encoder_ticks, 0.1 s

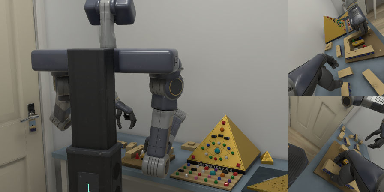R joints 35 -9 -33 119 32 -101 -71, 309 -90 854, 1 -1 -100, 23 97 0, 29, tips 16 25 124, 24 69 125, 7 69 125, -10 43 56, -22 42 51. L joints 35 49 -52 80 71 -89 -54, 511 124 932, 0 0 -100, -17 99 0, 42, tips 15 -18 125, 24 -75 126, 7 -76 126, -10 -40 66, -21 -39 59. Torso joints 608. Base. Camera -1164 -520 1423, 94 30 -18, 30 -95 -2
2442,1944,1672,3401,2407,903,1246,29,16,25,124,24,69,125,7,69,125,-10,43,56,-22,42,51,2447,2610,1451,2957,2853,1037,1434,42,15,-18,125,24,-75,126,7,-76,126,-10,-40,66,-21,-39,59,608,0,0,2048

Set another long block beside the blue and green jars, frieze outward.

2442,1933,1678,3394,2402,913,1232,14,18,52,115,22,55,121,6,55,120,-10,43,56,-21,41,51,2448,2609,1451,2957,2853,1036,1435,42,15,-18,125,24,-75,126,7,-75,126,-10,-40,66,-21,-39,59,608,0,0,2048
